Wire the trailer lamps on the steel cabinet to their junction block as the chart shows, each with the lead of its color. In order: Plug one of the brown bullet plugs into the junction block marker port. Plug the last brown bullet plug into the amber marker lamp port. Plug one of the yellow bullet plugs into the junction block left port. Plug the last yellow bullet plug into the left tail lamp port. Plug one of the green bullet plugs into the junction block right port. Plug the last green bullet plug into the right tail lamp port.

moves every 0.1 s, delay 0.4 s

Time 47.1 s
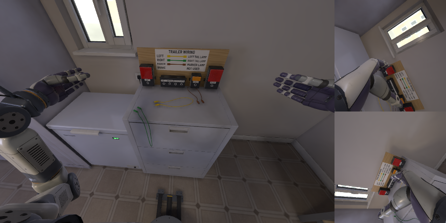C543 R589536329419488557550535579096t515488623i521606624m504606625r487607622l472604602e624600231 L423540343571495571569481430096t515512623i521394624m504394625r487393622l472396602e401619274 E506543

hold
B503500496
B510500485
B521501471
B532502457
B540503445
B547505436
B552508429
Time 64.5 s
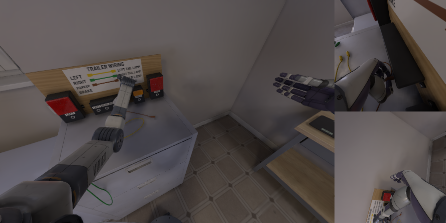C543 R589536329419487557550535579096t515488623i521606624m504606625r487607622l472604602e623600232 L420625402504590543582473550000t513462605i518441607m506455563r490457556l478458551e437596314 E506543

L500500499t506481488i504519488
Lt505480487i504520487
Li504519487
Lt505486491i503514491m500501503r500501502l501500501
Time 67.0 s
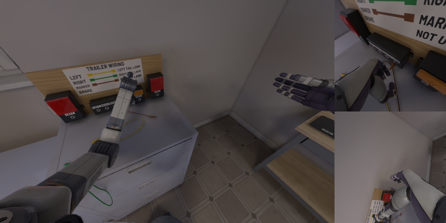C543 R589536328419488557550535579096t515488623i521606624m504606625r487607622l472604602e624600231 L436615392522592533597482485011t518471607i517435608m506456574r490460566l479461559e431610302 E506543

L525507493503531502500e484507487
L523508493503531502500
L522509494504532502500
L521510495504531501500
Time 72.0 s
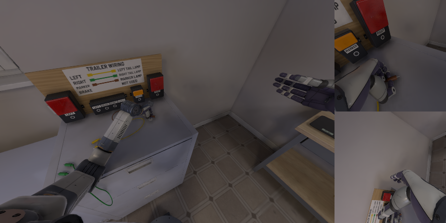C543 R589536328419488557550535579096t515488623i521606624m504606625r487607622l472604602e624600231 L471634382537593501507498400001t517465606i518443608m507456565r490459558l479459552e420619288 E506543

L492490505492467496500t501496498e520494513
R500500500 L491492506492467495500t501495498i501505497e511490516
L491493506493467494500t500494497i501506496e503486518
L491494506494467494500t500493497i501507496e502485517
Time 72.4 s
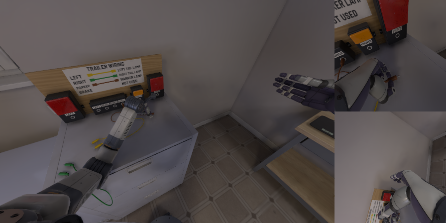C543 R589536329419487557550535579096t515488623i521606624m504606625r487607622l472604602e624600231 L469630383539592506540489409002t518466606i519443608m507455563r490458557l478458551e426619290 E506543

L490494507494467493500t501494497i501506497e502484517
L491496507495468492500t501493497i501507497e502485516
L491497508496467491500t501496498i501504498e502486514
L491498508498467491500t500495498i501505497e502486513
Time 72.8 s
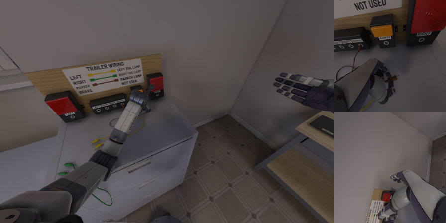C543 R589536328419488557550535579096t515488623i521606624m504606625r487607622l472604602e624600231 L466626386541590515575476439002t518466606i519443608m507455563r490457556l478458551e431616296 E506543

L491498508499467491500t500497499i500503498e501486512
L491500508500467491500m500500501e502488511
L492501508500468491500i501503498r500500501e502489510
L495501507501472493500e505492507
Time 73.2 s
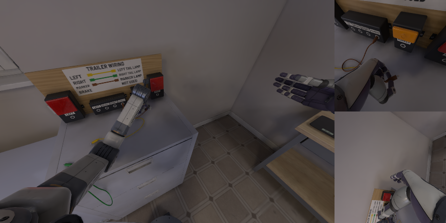C543 R589536328419487557550535579096t515488623i521606624m504606625r487607622l472604602e624600231 L462624390541586529591463480002t518466606i519443608m507455563r490457556l478458551e432610302 E506543

L496501506501478494500e507496504
L497501504501484496500e508499502
L497502503501490498500e505499501
L498502503501495499500
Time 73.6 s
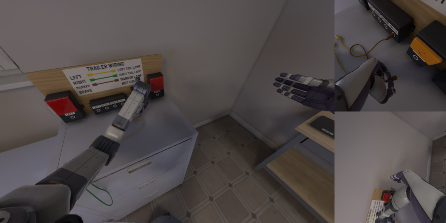C543 R589536328419488557550535579096t515488623i521606624m504606625r487607622l472604602e624600231 L458624394533581548584451524002t518466606i519443608m507455564r490457557l478458551e433604307 E506543

L499502503
L499501502
hold
hold
